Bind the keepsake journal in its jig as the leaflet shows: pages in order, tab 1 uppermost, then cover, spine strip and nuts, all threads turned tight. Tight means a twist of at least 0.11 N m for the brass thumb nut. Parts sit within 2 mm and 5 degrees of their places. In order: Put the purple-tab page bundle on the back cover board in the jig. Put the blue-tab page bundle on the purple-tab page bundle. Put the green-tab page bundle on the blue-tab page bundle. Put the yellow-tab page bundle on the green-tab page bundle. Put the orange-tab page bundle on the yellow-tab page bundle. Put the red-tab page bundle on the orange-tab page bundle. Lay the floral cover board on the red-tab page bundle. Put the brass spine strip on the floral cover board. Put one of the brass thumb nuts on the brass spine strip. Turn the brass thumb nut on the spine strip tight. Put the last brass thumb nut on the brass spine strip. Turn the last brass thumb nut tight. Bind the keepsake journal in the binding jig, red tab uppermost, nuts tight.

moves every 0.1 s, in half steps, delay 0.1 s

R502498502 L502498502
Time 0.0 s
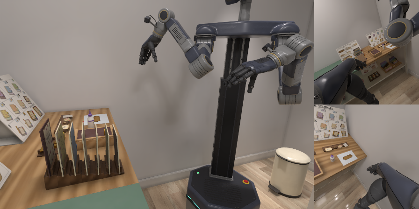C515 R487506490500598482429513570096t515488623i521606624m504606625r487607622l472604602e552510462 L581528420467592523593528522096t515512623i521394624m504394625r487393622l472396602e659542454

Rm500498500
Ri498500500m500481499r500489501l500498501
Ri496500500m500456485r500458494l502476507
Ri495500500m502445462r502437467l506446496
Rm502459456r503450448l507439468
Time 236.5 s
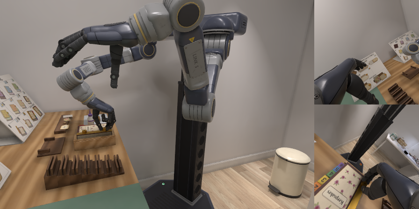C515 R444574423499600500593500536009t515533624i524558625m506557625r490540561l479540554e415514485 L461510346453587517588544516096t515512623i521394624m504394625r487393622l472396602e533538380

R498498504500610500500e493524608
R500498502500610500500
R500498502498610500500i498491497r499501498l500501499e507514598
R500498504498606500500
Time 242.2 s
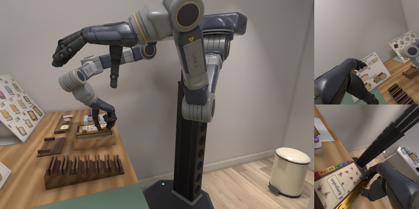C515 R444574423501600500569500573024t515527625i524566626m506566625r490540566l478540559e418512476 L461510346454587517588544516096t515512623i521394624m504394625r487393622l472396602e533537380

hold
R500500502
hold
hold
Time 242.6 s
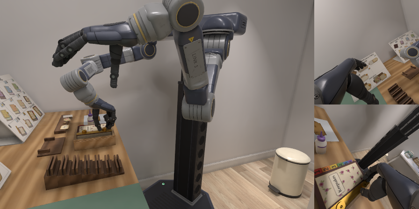C515 R444574423500600500566500575024t515527625i524566626m506566625r490540566l478540559e419511474 L461510347454587517588544516096t515512623i521394624m504394625r487393622l472396602e533538380

R502500502
R502502502
hold
hold
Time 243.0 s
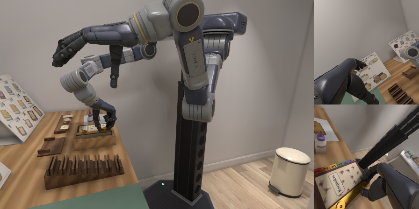C515 R444574423500600500567500575024t515527625i524566626m506566625r490540566l478540559e419512474 L461510346454587517588544516096t515512623i521394624m504394625r487393622l472396602e533538380

Rt500502500i500499500m500499500
Rt500506500i500495500m500495500
hold
Rt500506500i500494500m500495500
Rt500501500i500494500m500495500
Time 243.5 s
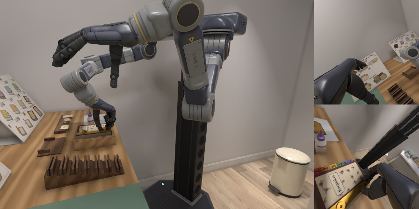C515 R444574423500600500567500575015t515531625i524562626m506562625r490540566l478540559e419512474 L461510346454587517588544516096t515512623i521394624m504394625r487393622l472396602e533538380

Ri500494500m500495500
Ri500499500m500495500
Rt500508498i499497499m500498499
Rt501515496i499495498m500497498r500500497l501500498
Rt502519494i499492497m500495496
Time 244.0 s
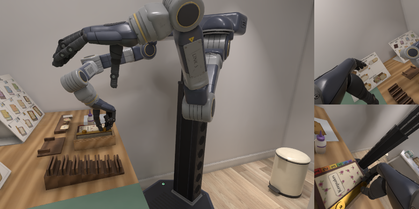C515 R444574423500600500567500575012t515531625i524558626m506558626r490540566l478540559e419512474 L461510347453587517588544516096t515512623i521394624m504394625r487393622l472396602e533538380

Rt502514496i499494498m500495497r500500497l501500497
R502498504500528500500r500500497
R502498504500572500500r500500497l500500498e483520552
R500498504500602500500r500500497l500500498
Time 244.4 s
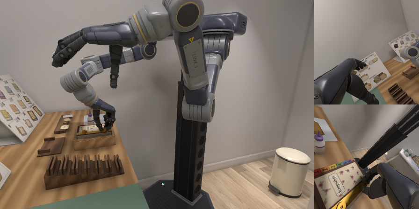C515 R444574423500600500573500569009t515534625i524558626m507559625r490540562l479540556e418512476 L461510346454587517588544516096t515512623i521394624m504394625r487393622l472396602e533538380

R498498504500610498500i499493497m499494497r500500497l500500498e481534596
R498498504498610498500t502515495i498492497m499493497l500501498
R500498502498610500500t503517494m499492497r500501497l500501498e495530608
R500498502500610500500t503517494i498491497m500492496l500501498
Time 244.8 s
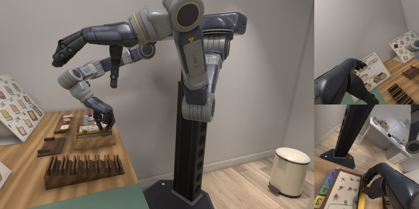C515 R444575423500600500600500497009t515534624i524558625m506559625r490540559l479540554e415520496 L461510347454587517588544516096t515512623i521394624m504394625r487393622l472396602e533537380

R500498502500610500500l500501498e511520598
R500498502498606500500r500501499
R500498504498600500500e529538570
R500498504498596500500e537550550
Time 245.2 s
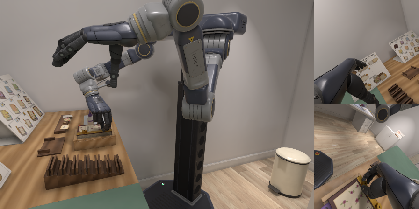C515 R444575423500600501566501425009t515535624i524558626m506559625r490541557l478541551e417524517 L461510347454587517588544516096t515512623i521394624m504394625r487393622l472396602e533537380

R502498502500592500500m499491496r499501499
R502498502500592500500
R502498500500598500500
R500498500500606500500
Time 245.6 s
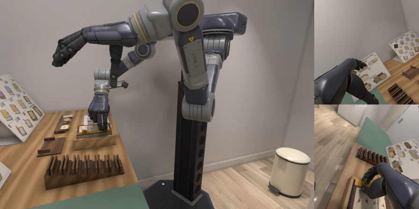C515 R444575423500600501501501400009t515535624i524558626m506559625r490542556l478541551e425535524 L461510347454587517588544516096t515512623i521394624m504394625r487393622l472396602e533537380

R500498500500610502500
R500498502500610502500
R500500502500610502500e547542396
R500502502502606500500
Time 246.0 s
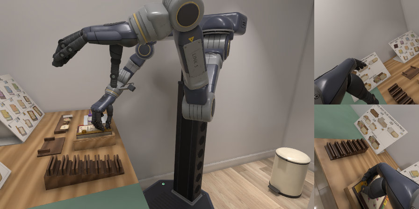C515 R444574423501600500436500423008t516535624i524558626m506558625r490542556l478541551e437551511 L461510347454587517588544516096t515512623i521394624m504394625r487393622l472396602e533537380

R502500502502570500500
R502500502502526502500m500494497r500501500
Rt501515496i498492497m500495498
R500498504t501512496i498493497m500496498
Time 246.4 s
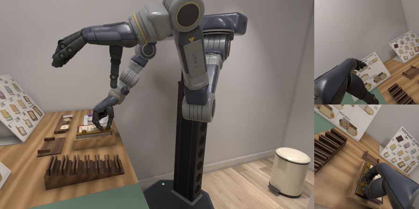C515 R444575423500600500403500475009t516534624i524558626m506558625r490542556l478541551e443554497 L461510346454587517588544516096t515512623i521394624m504394625r487393622l472396602e533537380

Rt501513496m500495498
hold
Rt501511497i499494498m500496498
Rt501504499i500498499m500498499
Rt500499500i500501500m500501500
Rt500498500i500502500m500502500
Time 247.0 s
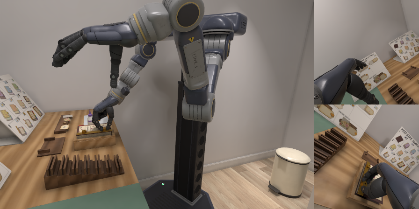C515 R444575423500600500403500475009t515534625i524558625m506558625r490543556l478541551e443554497 L461510346454587517588544516096t515512623i521394624m504394625r487393622l472396602e533538380

Rt500497500i500503500m500503500
Rt500496500i500504500m500504500
Rt500495500i500506500m500506500r500500503l501498502
Rt500497500r500499504l501498505
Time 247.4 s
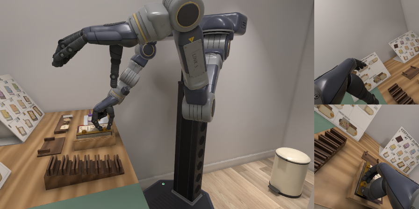C515 R444574423500600500403500475018t515529625i524563625m506563625r490543556l478541551e443554497 L461510347454587517588544516096t515512623i521394624m504394625r487393622l472396602e533538380

Rr500496505l500499504
Rr500498505l500499503
R502500502500496500500r500501504l500500502
R500500502500460500500r500501503e484494540
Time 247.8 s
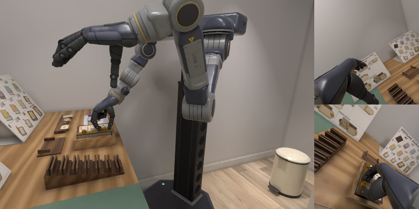C515 R444574423500600500403500475024t515527625i524566625m506566625r490540562l478539556e443554497 L461510347454587517588544516096t515512623i521394624m504394625r487393622l472396602e533538380

R498498502500416500500r500500502l501500502
R498498504500394500500e461472602
R502498504500390500500r500499501l500500502
R502498504500390500500l500500502e443436581
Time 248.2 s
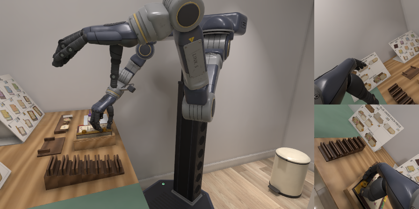C515 R444575423500600501436501423024t515527625i524566625m506566625r490541565l479539558e438551511 L461510347453587517588544516096t515512623i521394624m504394625r487393622l472396602e533538380

R502498502500390500500r500500501
R500498502500396498500
R500498500498402498500
R498496500498404498500
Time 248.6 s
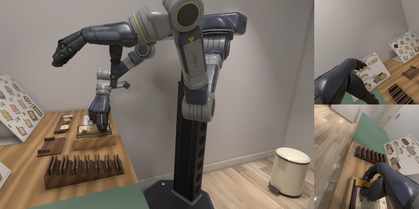C515 R444575424500600502511502401024t515527625i524566625m506566625r490540566l479539560e425535524 L461510347454587517588544516096t515512623i521394624m504394625r487393622l472396602e533537380

R498496498498404500500
R500496498498402498500
R502496498500398498500
R502496498500392500500
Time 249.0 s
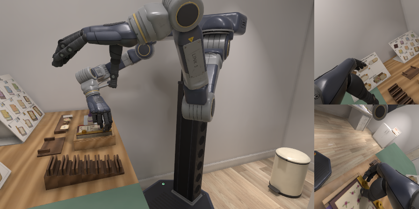C515 R444575424499600501568501427024t515527625i524566625m506566625r490540566l479539560e417525517 L461510347454587517588544516096t515512623i521394624m504394625r487393622l472396602e533537380

R504498500500390500500e489470394
R504500500500390500500
R502498500500390500500e507464388
R504498500500390500500
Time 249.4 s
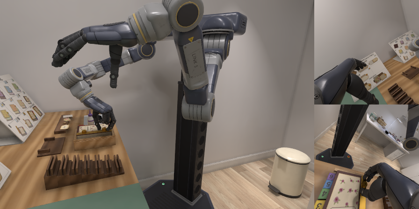C515 R444575423500600500600500500024t515527625i524566625m506566625r490540566l479539560e415520495 L461510347454587517588544516096t515512623i521394624m504394625r487393622l472396602e533537380

R502500502500390502500e523464402
R502500502500408502500
R502498500500450500500
R500500502
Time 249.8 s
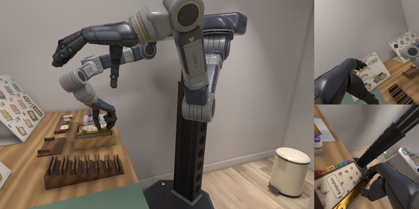C515 R444574423500600500568500573024t515527625i524566625m506566625r490540566l479539560e418512475 L461510346454587517588544516096t515512623i521394624m504394625r487393622l472396602e533537380

hold
hold
hold
Rt500504500i499497500m500498500
Rt500506500i499495500m500495500
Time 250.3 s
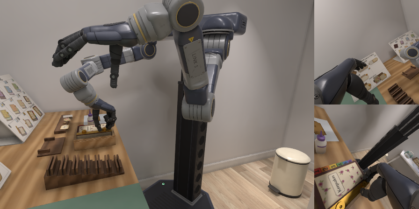C515 R444574423500600500566499575024t515527625i524566625m506566625r490540566l479539560e419512474 L461510347454587517588544516096t515512623i521394624m504394625r487393622l472396602e533537380

Rt500506500i500495500
Rt500506500i500495500m500495500
Rt500501499i500495500m500495500
Rt500500499i500494500m500495500
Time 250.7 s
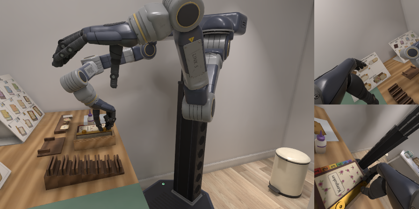C515 R444574423500600500566500575014t515532625i524561626m506561625r490540566l479539560e419512474 L461510346454587517588544516096t515512623i521394624m504394625r487393622l472396602e533537380

Ri500499499m500495500
Rt500505499i500498499m500499499
Rt501512497i499496498m500498498r500500498l500500498
Rt501515496i499494498m500496497r500500497l501500497
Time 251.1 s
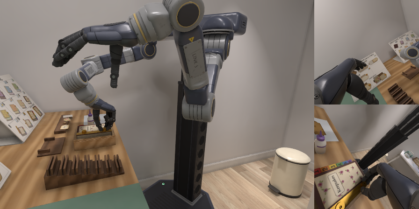C515 R444574423500600500566500575012t515531624i524559625m506557626r490540566l479539560e419512474 L461510347454587517588544516096t515512623i521394624m504394625r487393622l472396602e533537380

R502498502500502500500
R502498504500536500500i498493498r500500497l501501497
R500498504500582500500r500500497e479520560
R500498504500604500500t502513496m499495498l500500498
